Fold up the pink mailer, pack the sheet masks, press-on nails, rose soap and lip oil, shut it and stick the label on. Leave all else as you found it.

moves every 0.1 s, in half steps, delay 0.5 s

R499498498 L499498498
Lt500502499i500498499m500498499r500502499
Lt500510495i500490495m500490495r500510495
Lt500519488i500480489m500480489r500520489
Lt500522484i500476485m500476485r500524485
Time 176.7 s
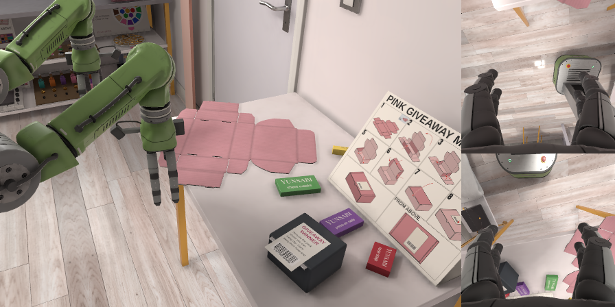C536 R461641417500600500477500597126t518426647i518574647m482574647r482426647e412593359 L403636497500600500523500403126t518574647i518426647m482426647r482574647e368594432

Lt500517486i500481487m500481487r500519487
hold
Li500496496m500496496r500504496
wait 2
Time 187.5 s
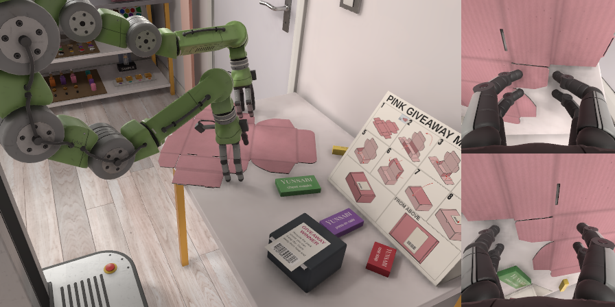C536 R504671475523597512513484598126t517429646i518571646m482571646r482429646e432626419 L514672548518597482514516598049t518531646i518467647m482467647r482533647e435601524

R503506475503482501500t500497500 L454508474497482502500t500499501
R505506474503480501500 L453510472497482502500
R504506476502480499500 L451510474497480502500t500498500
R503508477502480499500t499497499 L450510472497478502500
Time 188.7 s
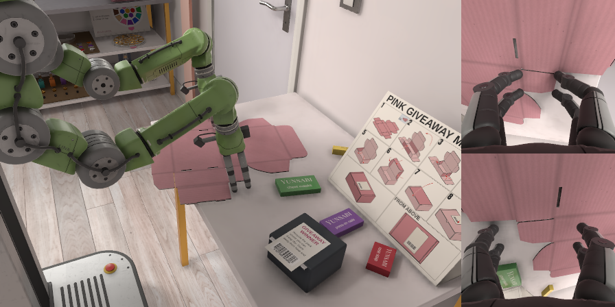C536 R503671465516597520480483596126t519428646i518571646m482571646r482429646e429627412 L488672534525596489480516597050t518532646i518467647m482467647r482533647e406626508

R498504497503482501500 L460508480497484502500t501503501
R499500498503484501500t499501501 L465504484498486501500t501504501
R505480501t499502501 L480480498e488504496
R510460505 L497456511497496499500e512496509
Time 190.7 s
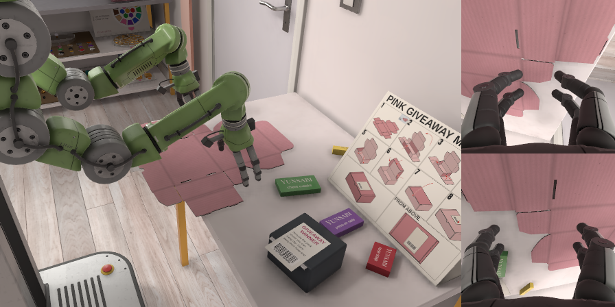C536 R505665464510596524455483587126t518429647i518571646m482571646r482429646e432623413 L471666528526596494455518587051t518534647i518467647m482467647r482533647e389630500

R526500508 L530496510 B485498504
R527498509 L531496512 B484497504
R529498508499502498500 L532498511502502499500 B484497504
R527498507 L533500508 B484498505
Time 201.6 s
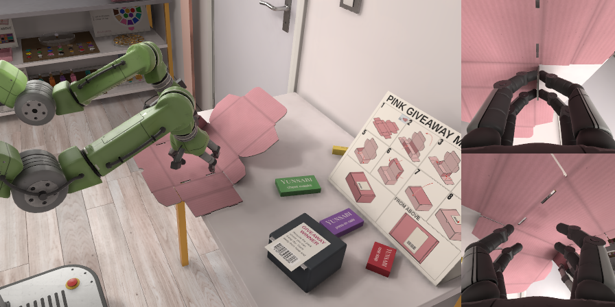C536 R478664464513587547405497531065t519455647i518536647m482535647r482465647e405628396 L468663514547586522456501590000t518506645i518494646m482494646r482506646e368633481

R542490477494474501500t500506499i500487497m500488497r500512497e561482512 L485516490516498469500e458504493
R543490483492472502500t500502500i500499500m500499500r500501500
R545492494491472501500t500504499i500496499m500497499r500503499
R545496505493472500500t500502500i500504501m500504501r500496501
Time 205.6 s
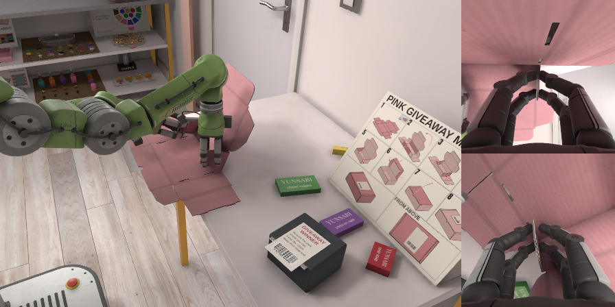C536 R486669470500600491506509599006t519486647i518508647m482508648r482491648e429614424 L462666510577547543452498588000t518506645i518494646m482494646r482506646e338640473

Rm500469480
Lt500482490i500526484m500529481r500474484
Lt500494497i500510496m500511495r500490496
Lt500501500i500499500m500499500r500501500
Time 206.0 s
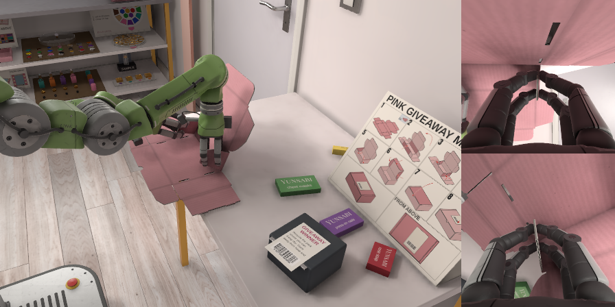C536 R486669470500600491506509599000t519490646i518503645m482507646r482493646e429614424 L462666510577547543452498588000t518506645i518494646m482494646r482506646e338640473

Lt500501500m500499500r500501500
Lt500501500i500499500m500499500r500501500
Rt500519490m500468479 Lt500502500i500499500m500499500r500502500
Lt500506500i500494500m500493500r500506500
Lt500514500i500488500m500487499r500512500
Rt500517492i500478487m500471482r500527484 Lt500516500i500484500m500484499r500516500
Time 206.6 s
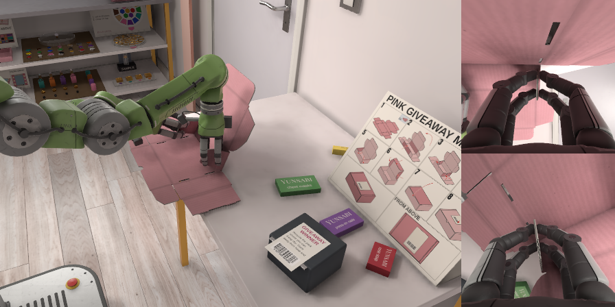C536 R486669470500600491506509599000t518490646i518503645m482506646r482494646e429614424 L462666510577547543452498588000t518508646i518492646m482492647r482508646e338640473

Rt500513494i500484490m500476486r500522488 Lt500512501i500486500m500487500r500514500
Rt500515493i500481489m500473484r500525486
Rt500517491i500478486m500470481r500528483
Rt500519490i500475484m500467479r500530481 Lt500501500m500498500
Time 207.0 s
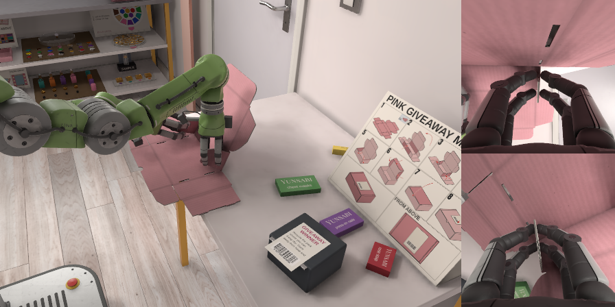C536 R486669470500600491506509599000t518490646i518503645m482506646r482494646e430614424 L462667510577547543452498588009t518513646i518488646m482488647r482512646e337640473

hold
hold
hold
R496500498502500496500 L496496498
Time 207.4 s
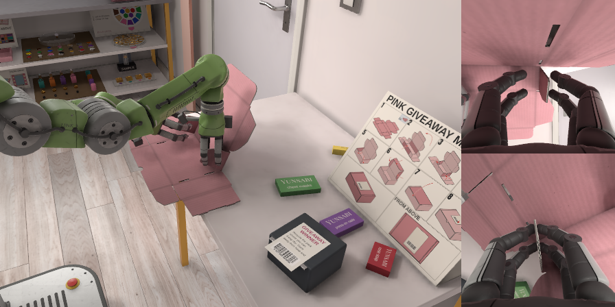C536 R486669470499600491506509599000t518490646i518503645m482506646r482493646e430614424 L462667510577547543452498588038t518527647i518473646m482473647r482527646e337640473

R493502497506500487500 L483482492496498509500
R490506495512500477500 L471466483493500519500
R488508491515498470500 L460462473494510525500
R488508491516496469500 L454470470502520529500
R487510494515494470500 L454482470513528532500
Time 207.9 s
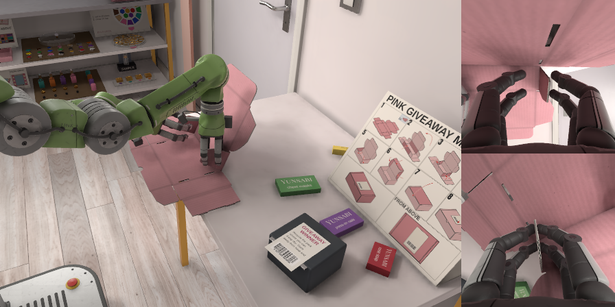C536 R486669470500600491506509599000t518490645i518503645m482506646r482493646e430614424 L462667510577547543452498588040t518528647i518472647m482472647r482528646e337640473

R490512495516494472500 L455494469520538532500
R491514496513494476500 L454498467520542532500
R492514498511494479500 L454498467521542531500
R495518499 L454500467521544531500
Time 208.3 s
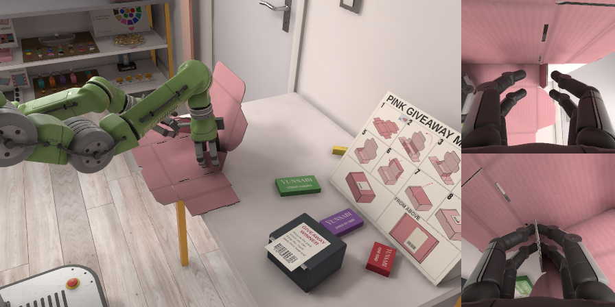C536 R485670469517599500505499600000t519491645i518503645m482506646r482493646e422622418 L455661506571559538456495590040t518528647i518472646m482472647r482528646e336638473

R496524498502498496500 L455500469521544531500
R499530498t500517491r500531480 L457500468521542531500
R499538498t500519490i500474483m500469480r500530481 L461502467521544531500
R499544498 L475510466522546529500
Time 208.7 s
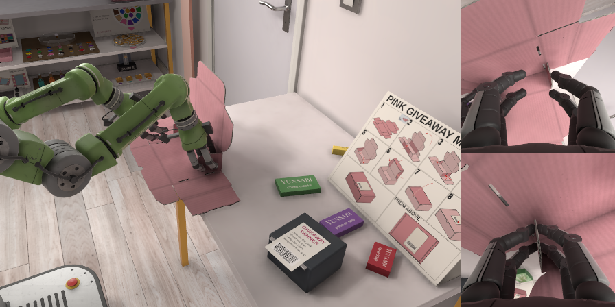C536 R484672469535593510500489599000t519491645i518504645m482506646r482493646e411631409 L445659499565571528486475596040t518528647i518472646m482472647r482528646e331637472

R499550498 L488518465523546526500
R499552498 L502526464521546523500
L513530464521548520500
L520534464522550517500
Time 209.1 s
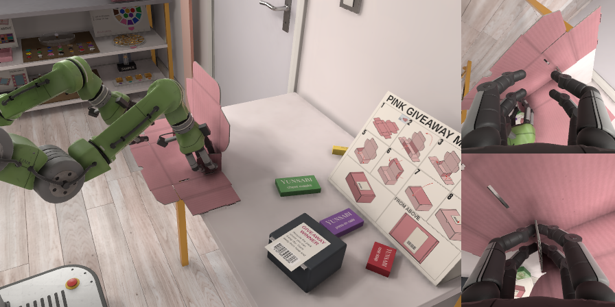C536 R484672469538591513498487599000t518491644i518504645m482506646r482494646e408632407 L435659491556580522523460589040t518528647i518472646m482472647r482528646e328635472

L520530467519546516500
L512520481511528510500
L506508494502510503500
hold
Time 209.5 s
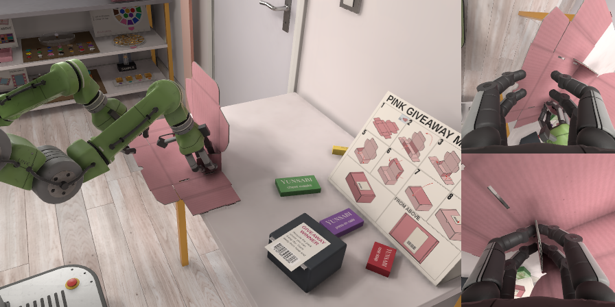C536 R483672469539591513498487599000t518492643i518504644m482507646r482494646e408632407 L431663483548586518558453566040t518528647i518472646m482472647r482528646e329634473

hold
hold
hold
L508504505
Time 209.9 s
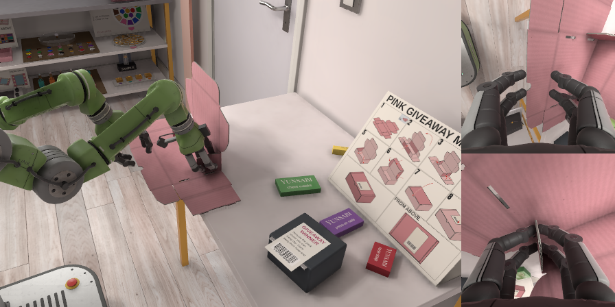C536 R484672469539591513497487599000t518492643i518504644m482507646r482494645e408632407 L433668477545588516577452542040t518528647i518472646m482472647r482528646e333635474

L509504506
L510504508
hold
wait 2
R498548501 L503534512501502497500
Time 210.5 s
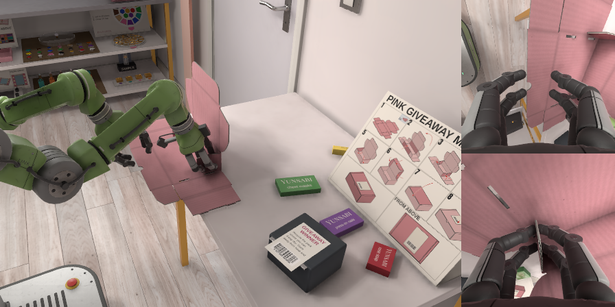C536 R484672469539591513497487599000t518492643i518504644m482507646r482494645e408632407 L434668477545588516577453542040t518528647i518472646m482472647r482528646e333635474

R498546501 L505558523503504493500
L518542526
L532510522499500498500
L523482514493496497500
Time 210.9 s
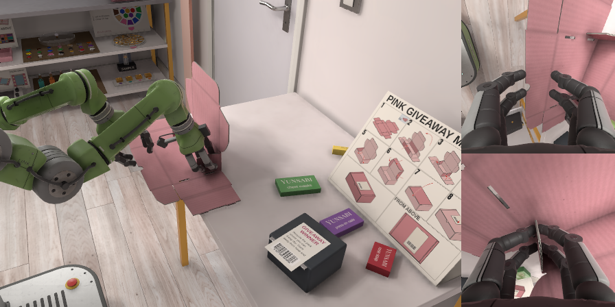C536 R484672469539591513498487599000t518492643i518504644m482506646r482494645e408632407 L434668477545588516577453542040t518528647i518472646m482472647r482528646e333636474

L511466510488492496500
L509458511484490496500
L514460512482488497500m500504499
L524462516483490499500m500506499
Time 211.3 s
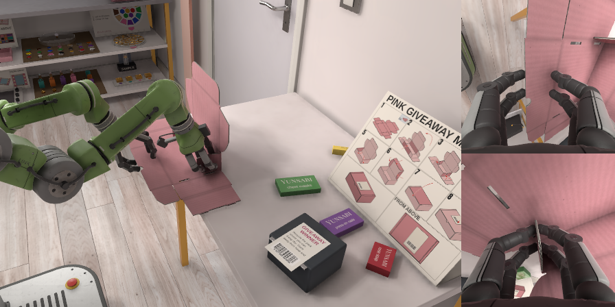C536 R484672469539591513498487599000t518492643i518504644m482506646r482494646e408632407 L436676481548586516576450540040t518528647i518472646m482472647r482528646e331637474

L532468518486492499500m500508498
L540478520487496498500m500510498
L544486522488498500500m500512497
L547496523489500505500m500513497
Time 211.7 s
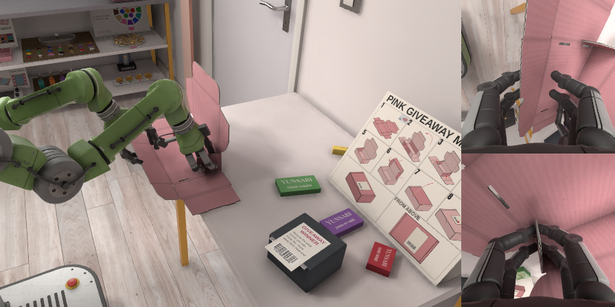C536 R484672469539591513498487599000t518492643i518504644m482506646r482494646e408632407 L438669483550586511572452549040t518528647i518472646m482467648r482528646e334636473

L548506522490502506500m500513497
L547516520492506510500m500512498
L546522521494510513500m500511498
L542528519494512518500
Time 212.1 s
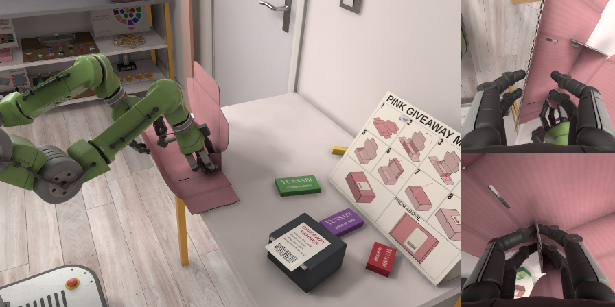C536 R484672469539591513498487599000t518492643i518505644m482506646r482494646e408632407 L444663487551586505569456557040t518528647i518472646m482466647r482528646e341635473

L535528516496512516500m500508499
L512502504499506505500m500500501
L488474496503500493500i500507500m500494502
L476452496506502494500i500506500m500493502
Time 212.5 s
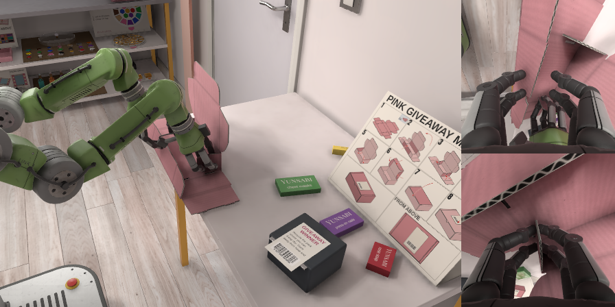C536 R484672469539591513498486599000t518492643i518505644m482506646r482494646e408632407 L453664490546589497574464557040t518528647i518472646m482472646r482528646e353634476

L469448500504506502500t500503500i500499500m500492501r500502500
L455470515497508511500t500505500i500495500m500492500r500505500
L443498533494508518500i500494500m500495500
L438514540496506521500i500496500
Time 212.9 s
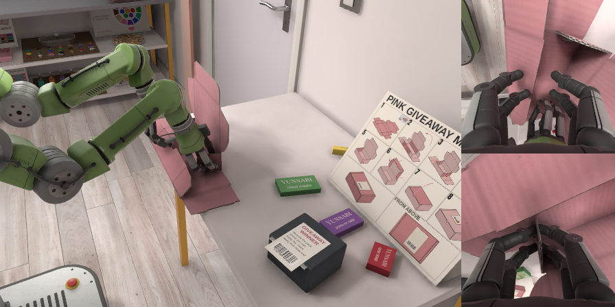C536 R484672469539591513498486599000t518492643i518505644m482506646r482494646e408632407 L456664491539592493579470553042t518528647i518470647m482478646r482528646e363631479

L436516541496506521500i500499500
L434516542495506522500
L433516540495506522500
L435516539495506522500
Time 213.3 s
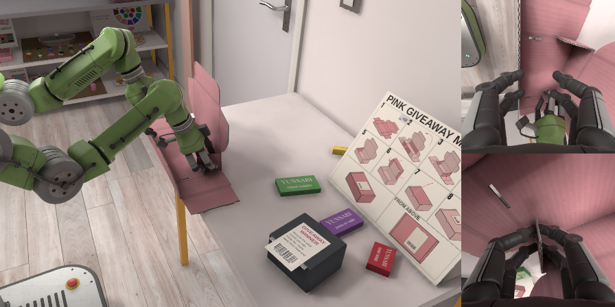C536 R484672469539591513498486599000t518492643i518505644m482506646r482494646e408632407 L447654493537593492582472550047t518532647i518469647m482468647r482531646e359630478

L436516541495506522500
Re493510492 L434516542495508522500e487466501
Re493512492 L438516537496506521500e486460499
L462512523
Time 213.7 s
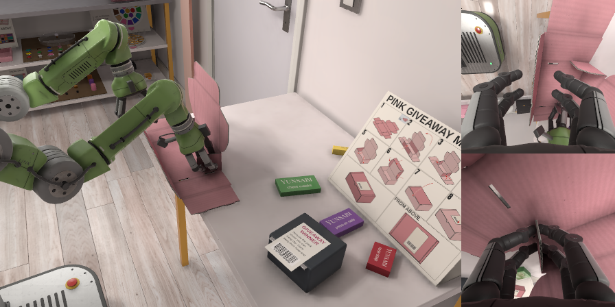C536 R484672469539591513498486599000t518492643i518505644m482506646r482494646e408632407 L432656501523596488587485547050t518533647i518467647m482467647r482533646e355627479

L491506508500502507500
L504504502
hold
hold
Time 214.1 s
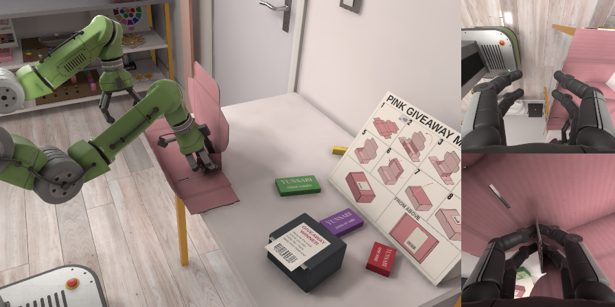C536 R484672469539591513498486599000t518492643i518505644m482506646r482494646e408633407 L417659510509598483590499543050t518533647i518467647m482467647r482533646e352622480

hold
hold
hold
hold
